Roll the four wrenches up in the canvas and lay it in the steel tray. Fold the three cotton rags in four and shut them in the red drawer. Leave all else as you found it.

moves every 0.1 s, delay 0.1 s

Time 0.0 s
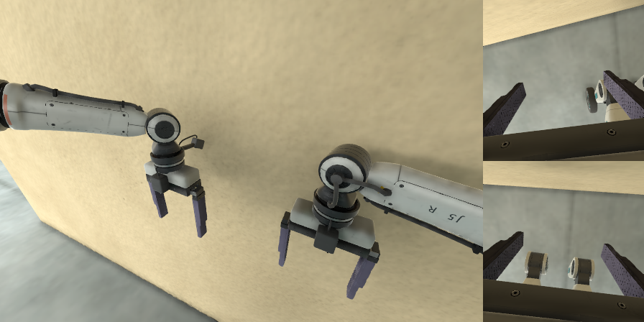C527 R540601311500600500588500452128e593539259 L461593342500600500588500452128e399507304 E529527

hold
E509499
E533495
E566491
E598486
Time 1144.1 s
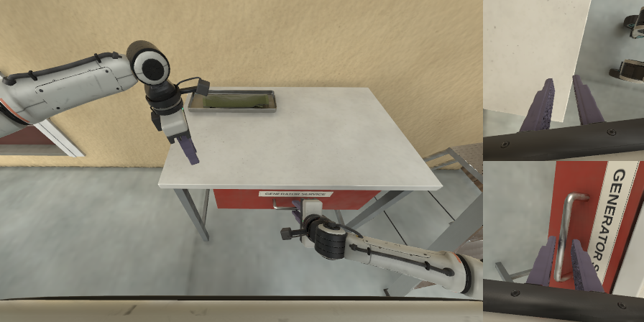C551 R550659321500577564501436577026e615583251 L466605337511599500533496406031e398541292 E500552

R500485486498499503500e512487498 L499497495500500499500
R501482485497498504507 L498496493500500499515
R504480485494498505500 L496495490500500499500
R508479486492498506515 L495495487500500499506
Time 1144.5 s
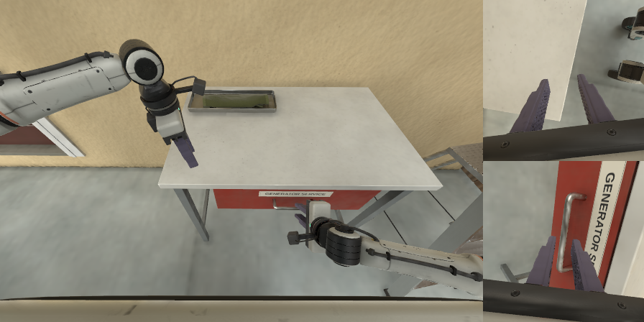C551 R551653316495579561502439579026e620578250 L465603334512599500533496406046e396541291 E500552

R514479487491497507500 L495495484500500498500
R518480488490497508507 L494495481500500498506e486496489
R521480489489497508500 L493495480
R522480490490497507508 L493496480499500499506
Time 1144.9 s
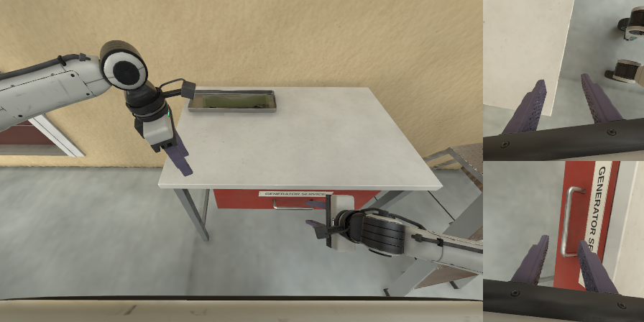C551 R557644310484586549505451587048e630564245 L462601327514599501533496406058e390540287 E500552

R522479492490498506500 L493496482499500498500
R521479493490499504508 L493496484499500498506
R521480494490500503500 L494496484
R522481494490501502508 L494497484499500499506
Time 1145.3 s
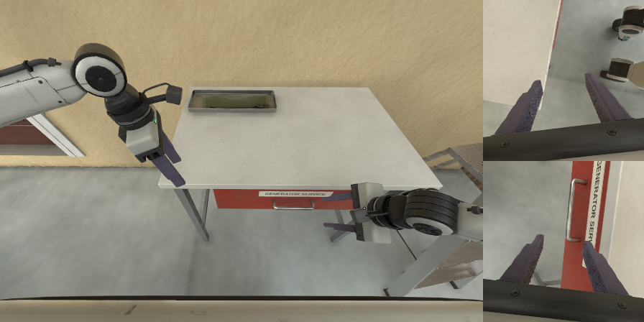C551 R567635307476590535506465593064e636547239 L459599319517599500533494406070e384539282 E500552

R522480494490501501500 L494497485498500499500
R521480493490500501508 L493497486498500498506
R522480494490500501500 L493497487
R522480494491501501506 L493497487499501499505
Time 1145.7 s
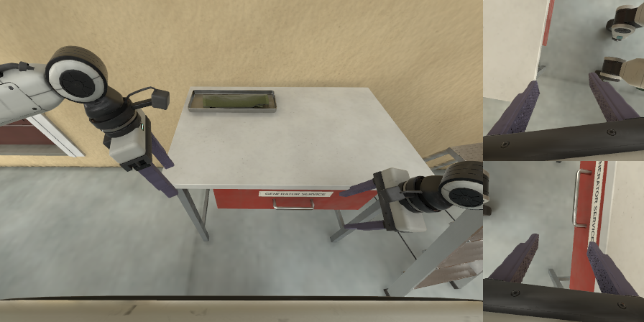C551 R578625304475595520507481598080e638538233 L456598312519598498533492406082e379539275 E500552

R522482494491501501500 L493497489499500499500
R520484495492500502504 L494497490499500499503
R516487496493500501500 L496498492499500499500
R511490497495500500500 L497499495
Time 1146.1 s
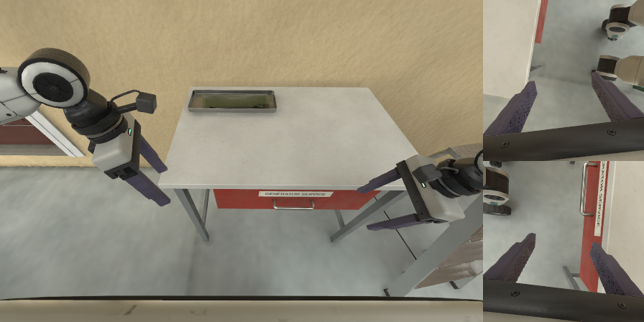C551 R586617301473596509508493599090e638535230 L453597308520598497532490406090e376539271 E500552

R505495499 L498499498
R502499500499500500500
hold
hold
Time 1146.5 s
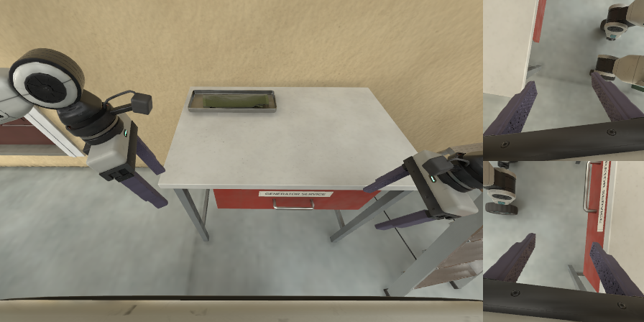C551 R588616301473596507508495600090e638535230 L453596307521598497533490406090e375538270 E500552

hold
hold
hold
hold
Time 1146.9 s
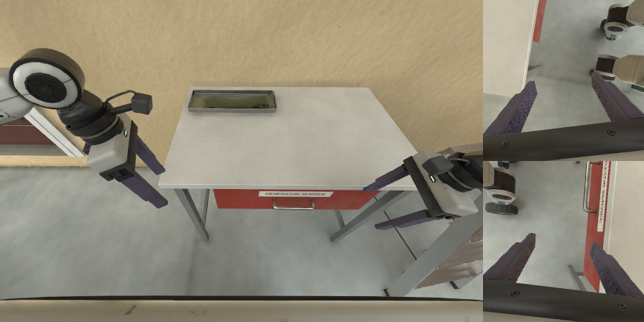C551 R588616301473596507508495600090e638535230 L453596307521598497533490406090e375538271 E500552

hold
hold
hold
hold
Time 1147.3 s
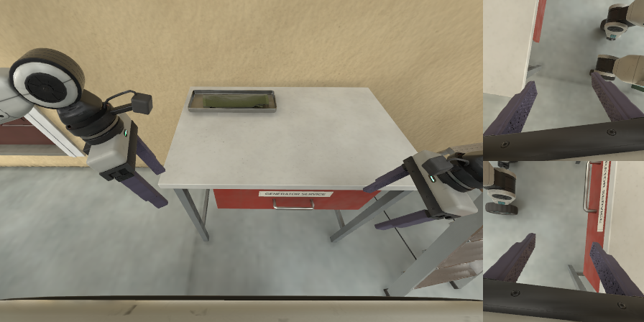C551 R588616301473596507508495600090e638535230 L453596307521598497533490406090e375538271 E500552

done
